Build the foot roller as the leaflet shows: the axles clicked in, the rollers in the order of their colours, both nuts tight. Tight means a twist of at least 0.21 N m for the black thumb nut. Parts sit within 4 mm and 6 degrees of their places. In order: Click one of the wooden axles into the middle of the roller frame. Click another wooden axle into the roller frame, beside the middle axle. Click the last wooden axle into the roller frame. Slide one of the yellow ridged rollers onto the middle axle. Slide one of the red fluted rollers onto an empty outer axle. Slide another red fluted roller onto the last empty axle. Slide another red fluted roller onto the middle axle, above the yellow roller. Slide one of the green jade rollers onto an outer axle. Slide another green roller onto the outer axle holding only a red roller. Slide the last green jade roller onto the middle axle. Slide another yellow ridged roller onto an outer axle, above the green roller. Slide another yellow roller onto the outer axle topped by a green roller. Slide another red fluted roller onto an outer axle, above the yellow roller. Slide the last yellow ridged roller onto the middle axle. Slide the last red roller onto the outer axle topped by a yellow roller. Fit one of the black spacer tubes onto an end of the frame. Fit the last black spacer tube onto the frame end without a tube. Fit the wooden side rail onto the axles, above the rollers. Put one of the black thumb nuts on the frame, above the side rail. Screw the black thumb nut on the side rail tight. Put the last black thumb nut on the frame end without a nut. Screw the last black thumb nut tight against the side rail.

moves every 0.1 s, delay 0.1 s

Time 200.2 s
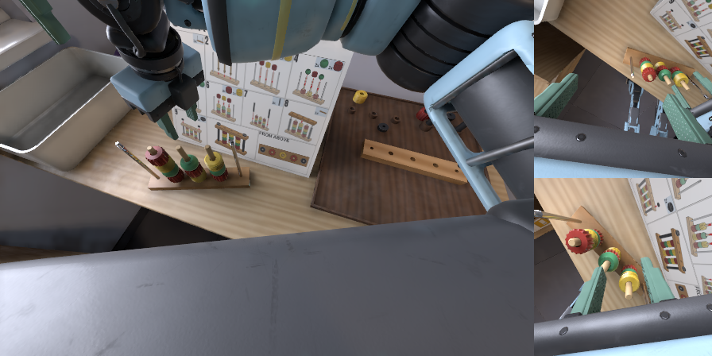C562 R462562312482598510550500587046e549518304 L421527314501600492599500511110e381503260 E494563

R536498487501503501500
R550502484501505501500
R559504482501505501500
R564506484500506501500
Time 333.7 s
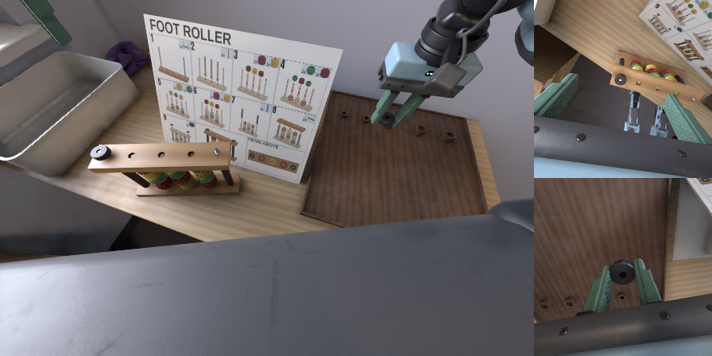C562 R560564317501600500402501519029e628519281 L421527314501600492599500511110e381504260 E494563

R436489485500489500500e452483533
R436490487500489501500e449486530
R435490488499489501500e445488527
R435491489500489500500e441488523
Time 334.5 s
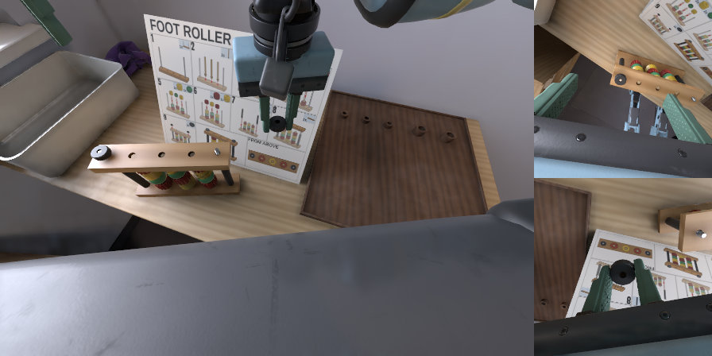C562 R504556306501600500401501486029e581507303 L421527314501600492599500511110e381504260 E494563

R443506496501491501500
R461510498500493501500
R479512500500496501500
R492510502
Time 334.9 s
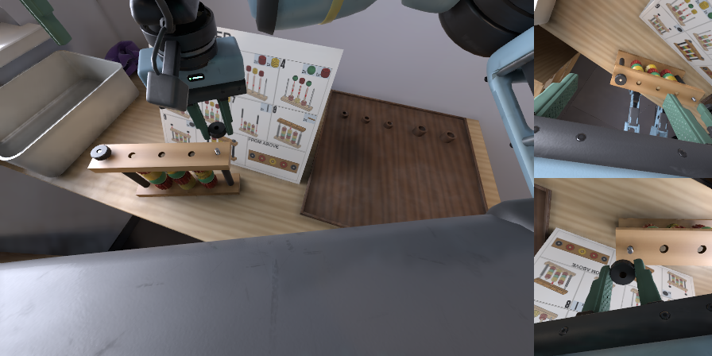C562 R480558303501600500404500472029e557508303 L421527314501600492599500511110e382504260 E494563

R498506501
hold
hold
hold
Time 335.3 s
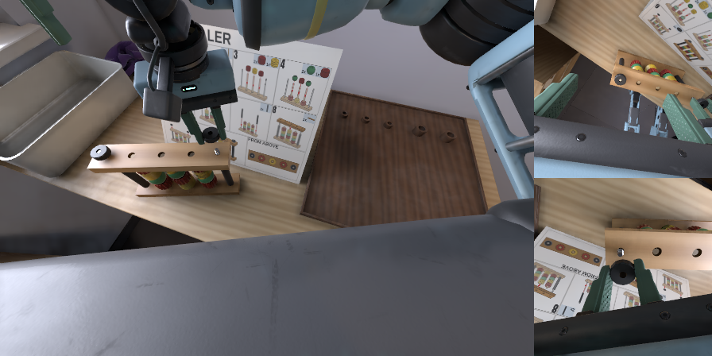C562 R478561304500600500404500471029e555510303 L421527314501600492599500511110e381504260 E494563

hold
hold
R501500500
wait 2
R502502497
R502504493
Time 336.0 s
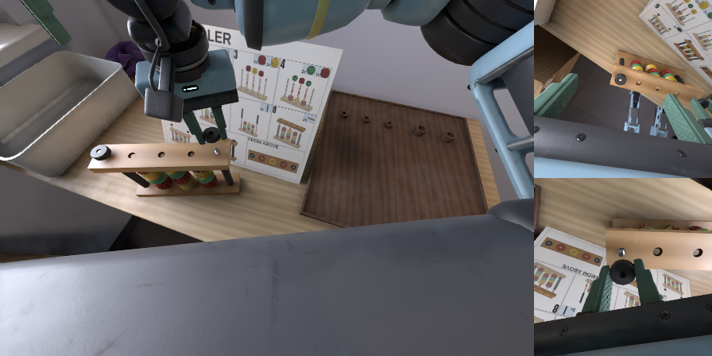C562 R478561304500600500404500471029e556510304 L421527314501600492599500511110e381504260 E494563

R502505493
R502505494
R501509497
R500511499
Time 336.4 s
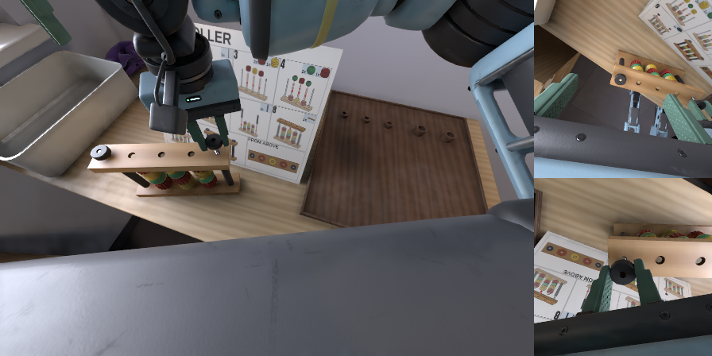C562 R479562301500600500404500471029e557511304 L421527314501600492599500511110e381504260 E494563

R500508500
hold
hold
hold
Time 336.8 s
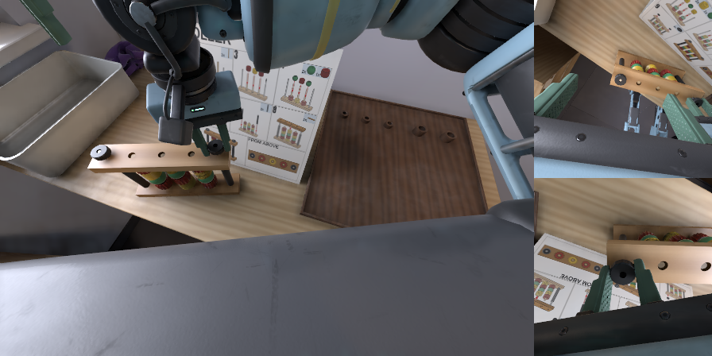C562 R479566301500600500404500471029e557512304 L421527314501600492599500511110e381504260 E494563

R500502500500514499500
R500504500500529499500e499493498
R500504499500541500500
R501503499500549500500
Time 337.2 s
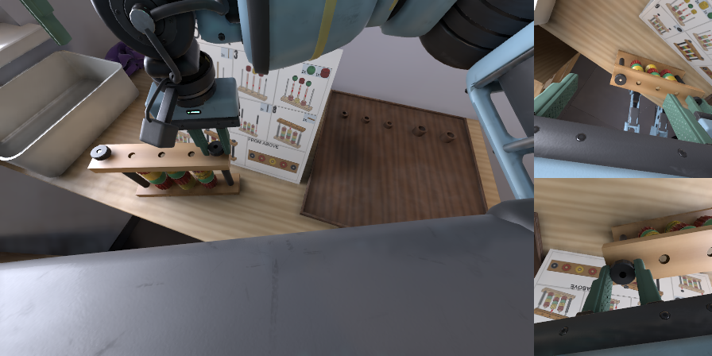C562 R479567301500600500400500500029e556511304 L421527314501600492599500511110e381504260 E494563

R501503500500554500500
R501503499499554500500
R501503499499554499500e499488496
R501503499500554499500
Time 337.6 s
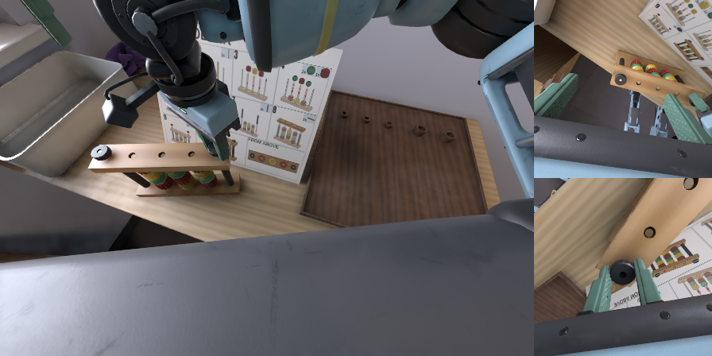C562 R479567301500600500430500571029e556508303 L421528314501600492599500511110e381504260 E494563

R501503499500555499500
R501503499499554499500
R501503499499554499500
R501503499499554499500e497487494
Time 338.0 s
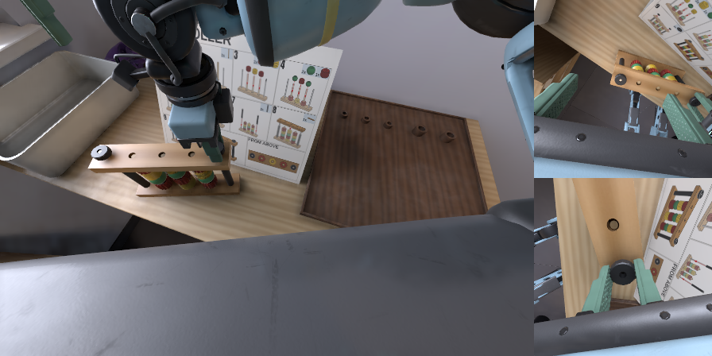C562 R479567301500600500503500600029e556502301 L421528314501600492599500511110e381504260 E494563

R501503499499554499500
R501503499499554499500
R501503499499554499500
R501503499499554499500
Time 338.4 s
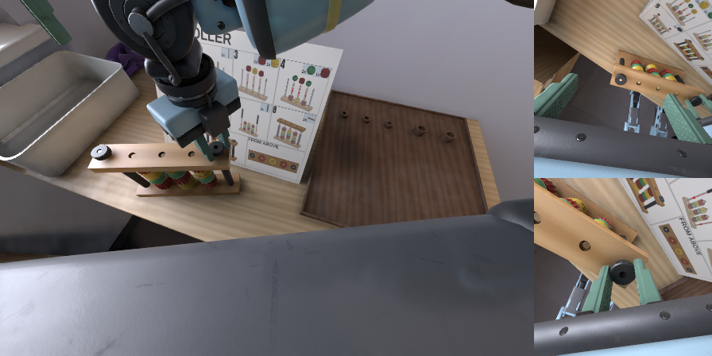C562 R479567301500600501575500566029e555496298 L421527314501600492599500511110e381504260 E494563

R501503499499554499500e494485491
R501504500499554499500
R501504500499555499500
R501504500499554499500
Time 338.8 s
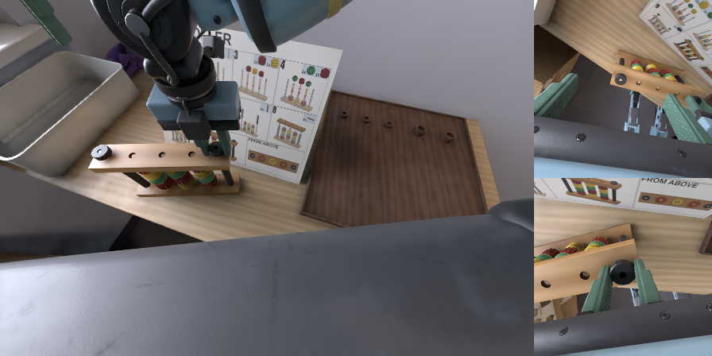C562 R479567301500600500600500492029e553490295 L421528314501600492599500511110e381504260 E494563

R501504500499553499500
R501504500500551499500e496495495
R501504500500545499500e500504503
R501504500499536499500e500504503
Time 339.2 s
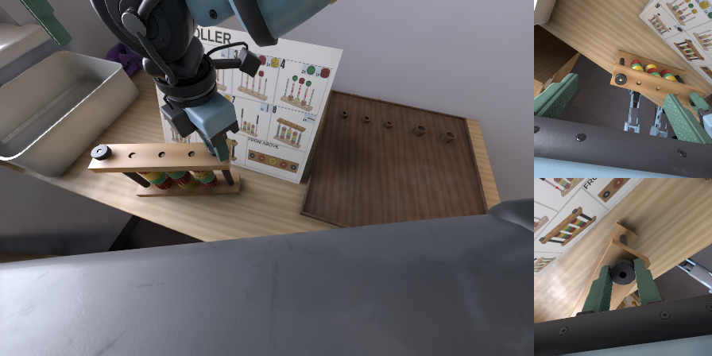C562 R479567301499600501565501424029e551485291 L421527314501600492599500511110e381504260 E494563

R501504500499521499500e498500500
R501504500499508499500e498501500
Re499502501
hold
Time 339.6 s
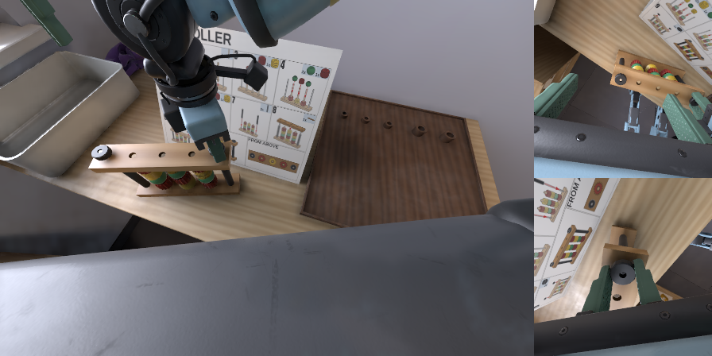C562 R479567301499600500543501410029e551485291 L421528314501600492599500511110e381504260 E494563

R501504499499498499510
R501503499499487499500
R501501500500473500500
R500498501500458500500
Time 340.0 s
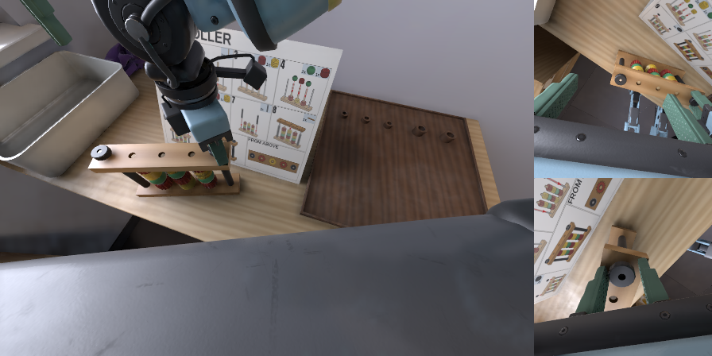C562 R479568300500600500554500416039e551486292 L421528314501600492599500511110e381504260 E494563

R500498500500448500500
R500498500500444500500
R500499500500443500500
R499499500500442501500
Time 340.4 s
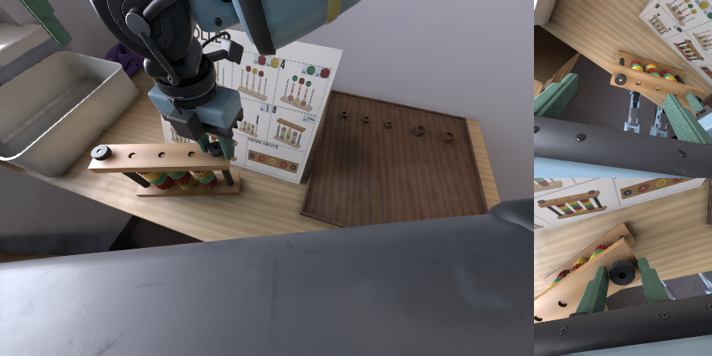C562 R479567300500600500597500478039e554493296 L421527314501600492599500511110e381504260 E494563

R499498500499443501500e504513507
R500498500500442500500
R500498500500442500500
R500499499500443501500
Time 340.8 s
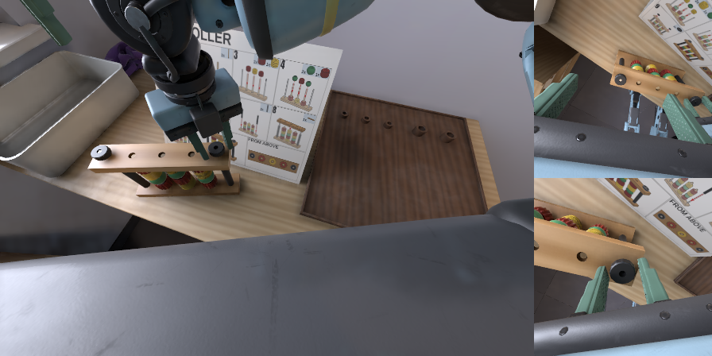C562 R479566301500600500580500560039e555499299 L421527314501600492599500511110e381504260 E494563

R500500500500443501500e502512505
R500500500500443500500
R500500500500443500500
R500500500500443501500e501511504
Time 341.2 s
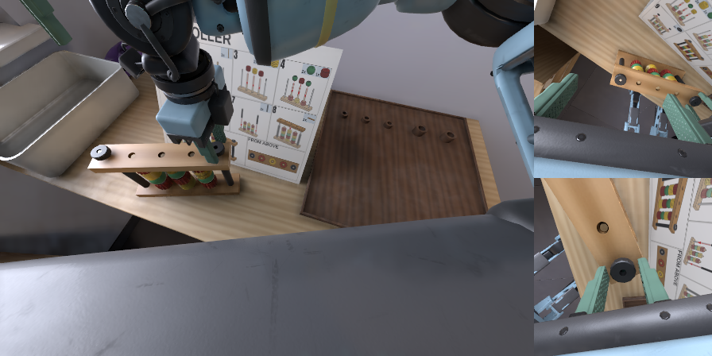C562 R479566300500600500508500600039e556505302 L421527314501600492599500511110e381504260 E494563

R500500500500442501500
R500500500500442500500
R500500500500442500500
R499501500500443500500e499508502
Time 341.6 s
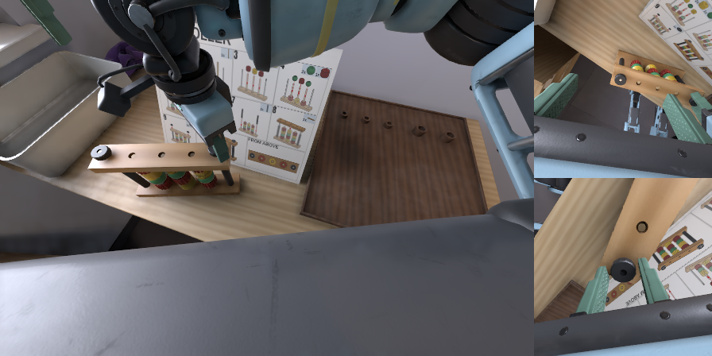C562 R479566301500600500429500571039e556510304 L421527314501600492599500511110e381504260 E494563

R500500500500444500500
R500500500500452500500
R500500500500462500482
R500500500500479500500
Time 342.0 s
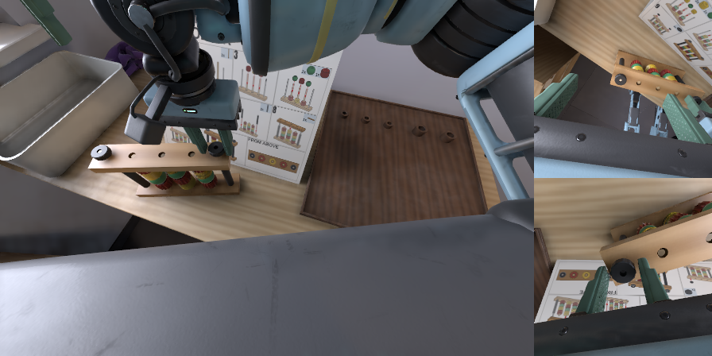C562 R479566301500600500400500502039e556514305 L421527314501600492599500511110e381504260 E494563

R500500500500496500500
R500500500500512500500
R500500500500525500500
R500500500500539500491e501491498
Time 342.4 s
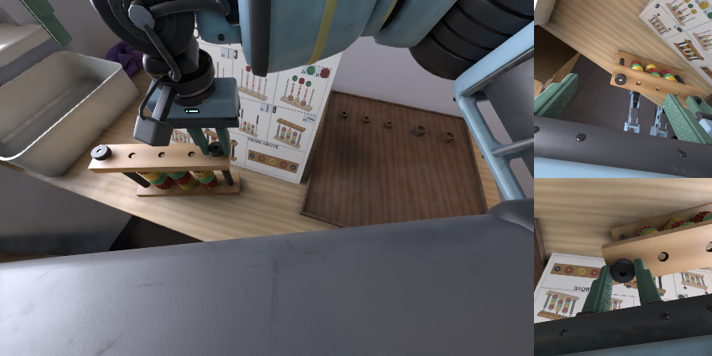C562 R479566301500600500400500503029e556515305 L421527314501600492599500511110e381504260 E494563

R500500500500549500500
R500500500500553500500
R500500500500554500500
R500501500500554500500e499490497
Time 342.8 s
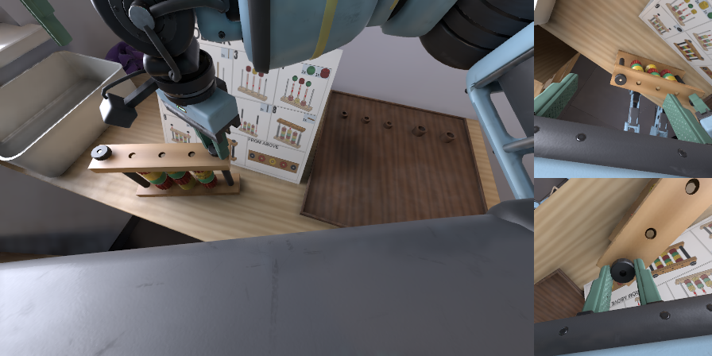C562 R479566301500600500427500568029e556511304 L421528314501600492599500511110e381504260 E494563

R500501500500554499500
R500501500500555499500
R500501500500554500500
R501501500500554500500e498486495
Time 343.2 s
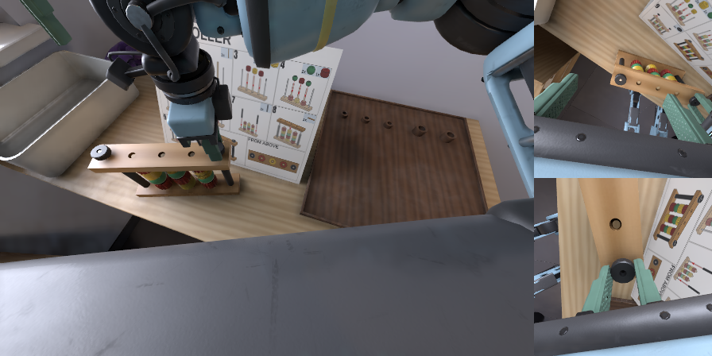C562 R479566301500600500499500600029e556507303 L421527314501600492599500511110e381504260 E494563

R501501500499555499500
R501501499499555499500
R500501499500555499500
R500501499500554499500
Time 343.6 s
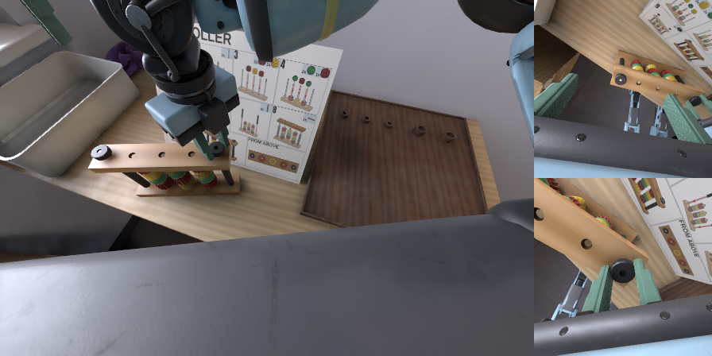C562 R479566301500600500572500569029e556501301 L421527314501600492599500511110e381504260 E494563

R501501499500554500500
R501501499500554499500e497485492
R501501500499554499500
R501501499499554499500
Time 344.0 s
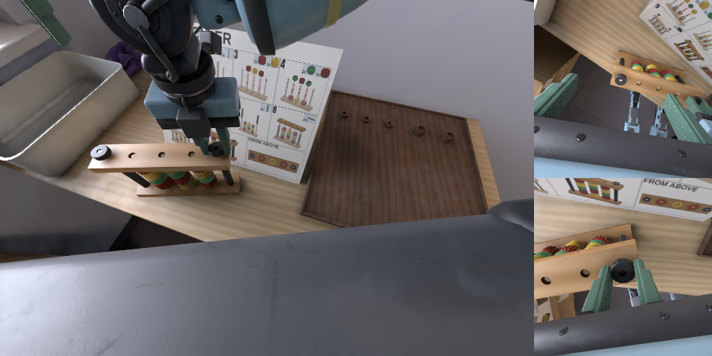C562 R479566301500600500600500495029e555495298 L421527314501600492599500511110e381503260 E494563

R501501499500554499500
R501502499500554499500
R501502499499553499500e492483488
R501502500499546499500
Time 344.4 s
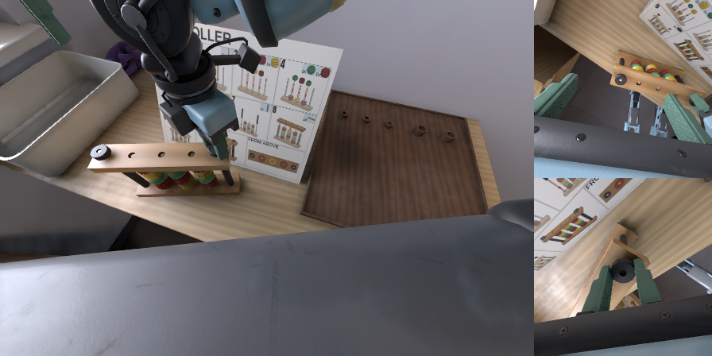C562 R479566301499600501565501424029e553489294 L421527314501600492599500511110e381504260 E494563

R501502499499537499500
R501502499499522499500
hold
hold
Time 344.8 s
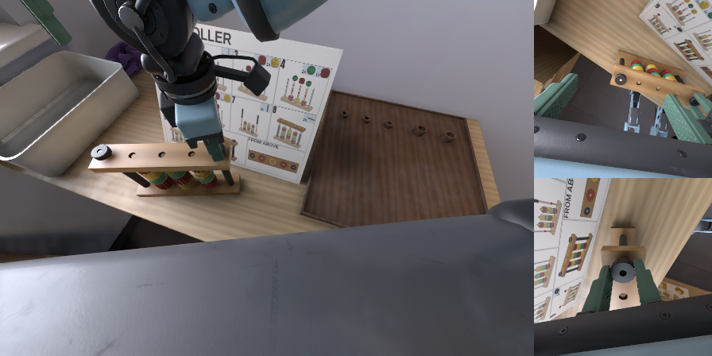C562 R479566301499600501525501403029e551484290 L421527314501600492599500511110e381504260 E494563

R500500500500500500500
hold
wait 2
R501501500499485499510
R501501499499470499500
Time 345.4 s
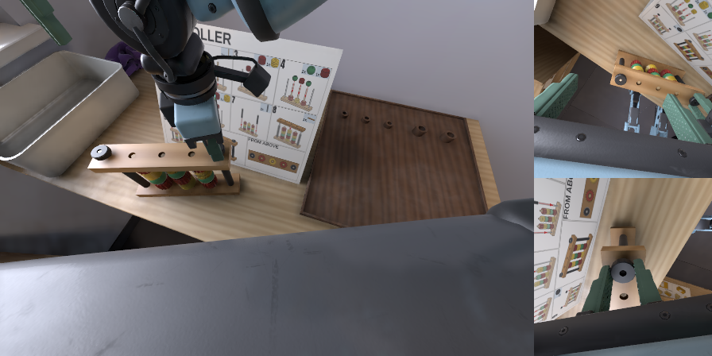C562 R479566301499600501527501404029e551484290 L421527314501600492599500511110e381504260 E494563

R500501499499458500500
R499500500500450500500
R500500501500447500500
R500500500500446500500
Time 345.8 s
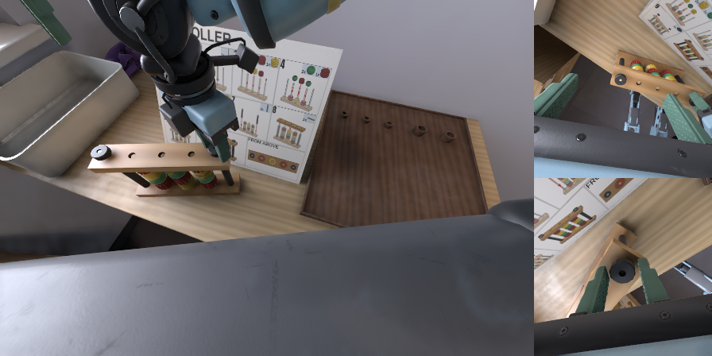C562 R479566300500600500581500441039e553489294 L421527314501600492599500511110e381504260 E494563

R500500500500446501500e504513508
R500500500500446501500
R500500500500446501500
R500501500500446500500
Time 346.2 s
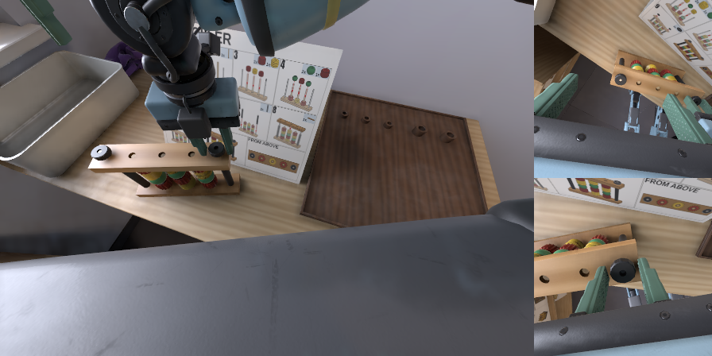C562 R479566301500600500598500518039e555496298 L421527314501600492599500511110e381504260 E494563

R500501500500446500500
R500500500500446500500e501512505
R500500500500446501500
R500499500500446501500
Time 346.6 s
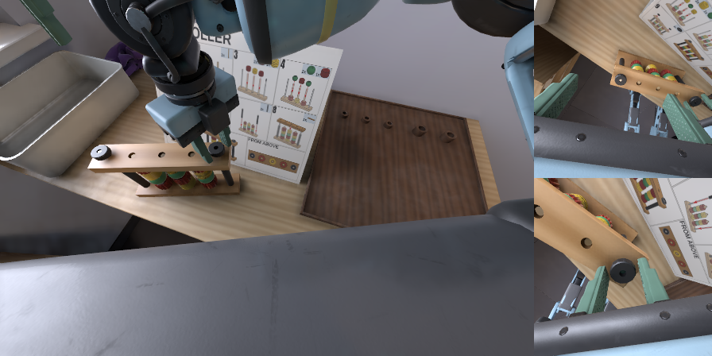C562 R479566300501600500555500584039e556502301 L421527314501600492599500511110e381504260 E494563

R500500500500446500500e501508503
R500500500500446500500
R500500500500447500500
R500500500500446501500
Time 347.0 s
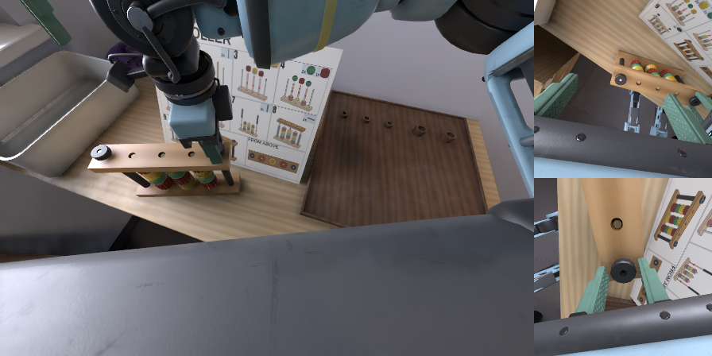C562 R479566300500600500477500597039e556507303 L421527314501600492599500511110e381504260 E494563

R500500500500446500500
R500500500500447500500e498508502
R499500500500446500500
R500500500500447500500
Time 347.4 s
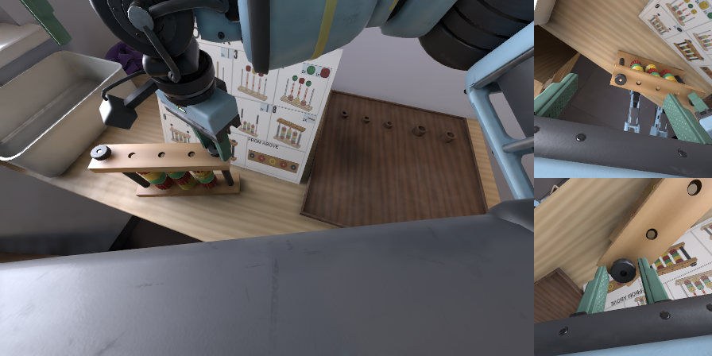C562 R479566300500600500414500551039e556511304 L421527314501600492599500511110e381504260 E494563

R500500500500454500500
R500500501500465500482
R500501500500482500500e500500500
R500500500500497500500
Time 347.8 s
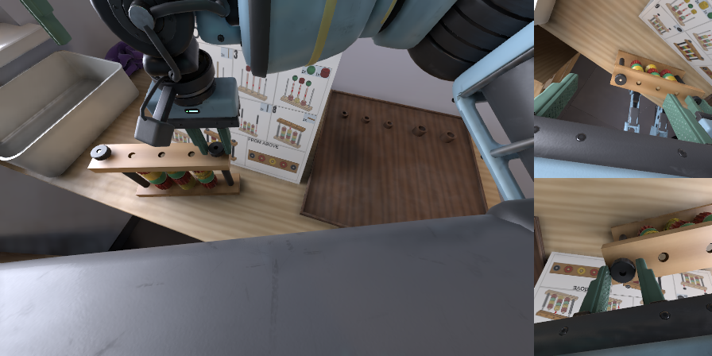C562 R479566301500600500400500493029e556515305 L421527314501600492599500511110e381504260 E494563

R500500500500513500500
R500500499500527500500
R500500499500540500492
R500500500500549500500
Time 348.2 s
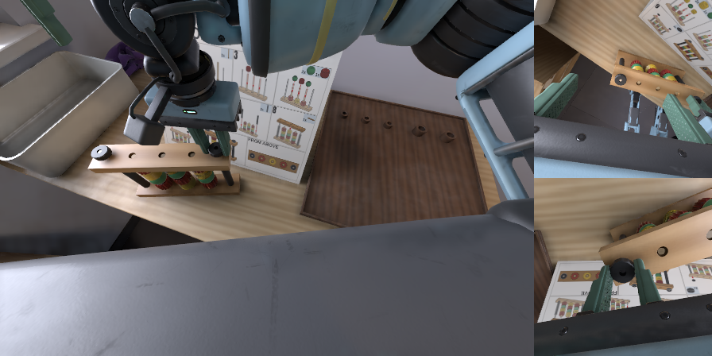C562 R479566301500600500402500519028e556514305 L421528314501600492599500511110e381504260 E494563

R500501500500553500500e499489497
R500501500500552500500
R500501499500540500500
R500501500500526500500
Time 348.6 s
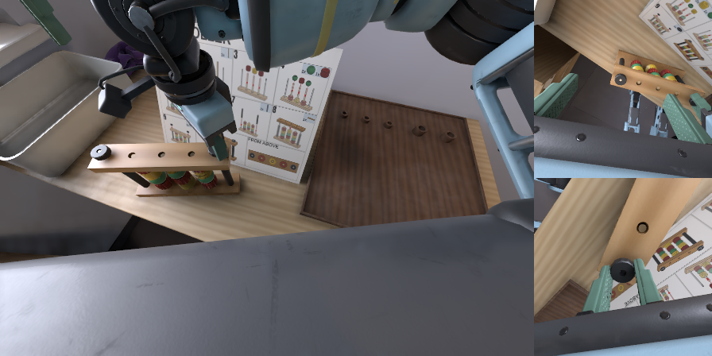C562 R479566301500600500441500581028e556510304 L421527314501600492599500511110e381504260 E494563

R500501500500519500500
R500501500500518500500
R500501500500518500500
R500501500500520500500
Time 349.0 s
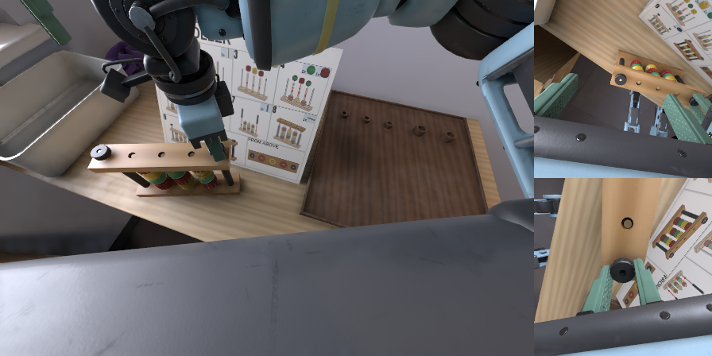C562 R479566301500600500468500595028e556508303 L421527314501600492599500511110e381504260 E494563

R500501500500533500500
R500501500500547499500
R500501500500553499500e499486495
R500501500500552500500
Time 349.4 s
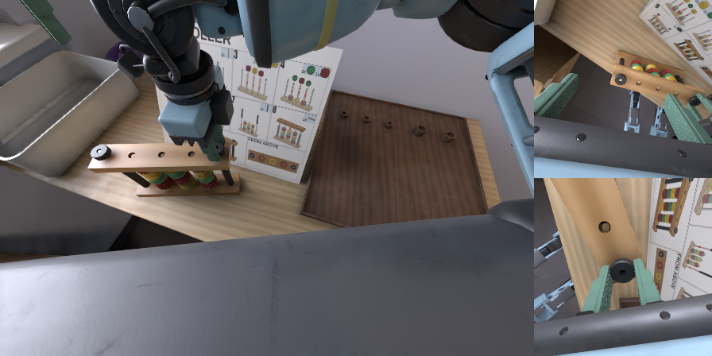C562 R479566301500600500523500597028e556506302 L421527314501600492599500511110e381504260 E494563

R500501500500539500500
R500501500500526500500
R500501500500519500500
R500501500500518500500
